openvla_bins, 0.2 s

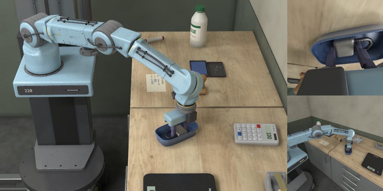R 143 116 1593, 0 81 59, -85 32 -43, 41. Camera 1051, -1 -81 -59

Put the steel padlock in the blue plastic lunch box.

128 128 128 128 128 128 182
